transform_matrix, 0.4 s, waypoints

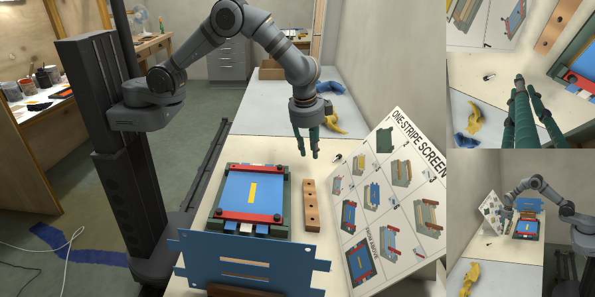R 671 -67 83, 17 20 -96, -35 -90 -25, 31. Base. Camera 583 -860 572, -22 83 -52, 97 22 -7
matrix: 0.920 -0.354 0.169 0.671 -0.384 -0.900 0.204 -0.067 0.080 -0.253 -0.964 0.083; gripper: 0.031
base: 0.000 0.000 0.000

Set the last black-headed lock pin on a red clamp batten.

matrix: 0.818 -0.429 0.382 0.750 -0.574 -0.628 0.525 -0.008 0.015 -0.649 -0.761 0.067
